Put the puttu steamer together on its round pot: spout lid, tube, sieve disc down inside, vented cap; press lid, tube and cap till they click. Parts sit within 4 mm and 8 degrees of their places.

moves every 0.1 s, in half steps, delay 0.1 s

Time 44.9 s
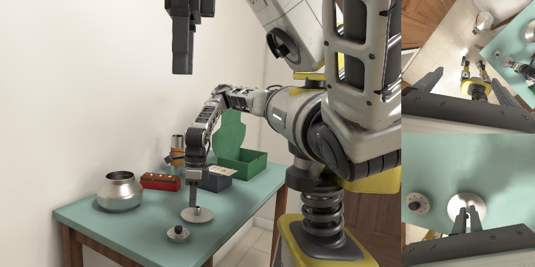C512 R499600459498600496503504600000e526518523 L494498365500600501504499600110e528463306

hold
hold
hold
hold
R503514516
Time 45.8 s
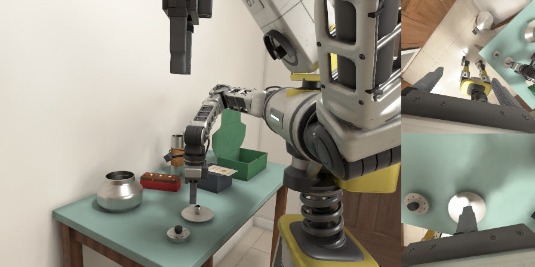C512 R500596459500600499505501600000e524516523 L494498367500600500504500600110e528463307

R516482490500500500540
R512492492500500500522
R508496493
hold
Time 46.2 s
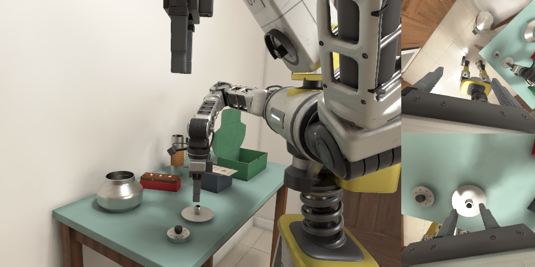C512 R503592457500600500505500600050e524515522 L494498367500600500504500600110e528463307

hold
hold
hold
hold
R501516504
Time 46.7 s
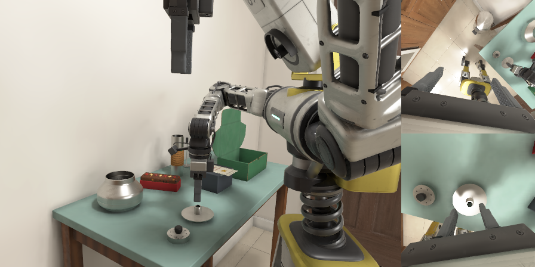C512 R503592456500600500504500600050e524515522 L494498367500600500504500600110e528463307

R502532506
R504544505499500498500
R503550503e490514497
R501542502
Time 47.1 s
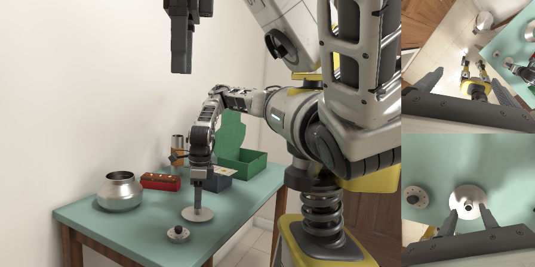C512 R504599457501600500504500600050e523518522 L494498367500600500504500600110e528463307

R500528500
R500516500
R500508500
hold
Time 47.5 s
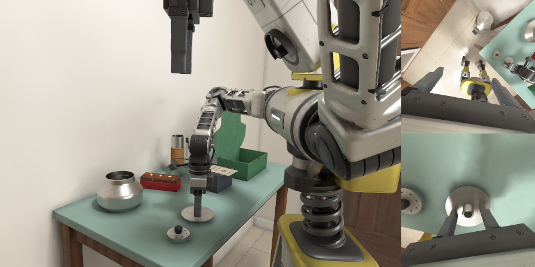C512 R504605458501600500504500600050e521520521 L494498367500600500504500600110e528463307

hold
R500500500500500500460
R500500500500500500460
R500500500500500500462
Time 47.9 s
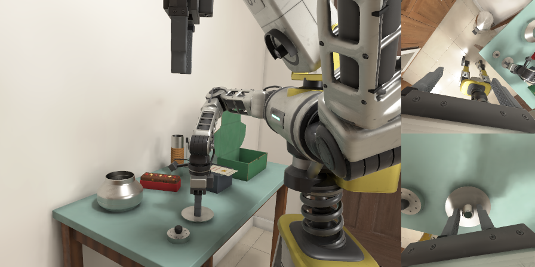C512 R504605458501600500504500600023e521520521 L494498367500600500504500600110e528463307

hold
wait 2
R500480500
R496458501
R479446505
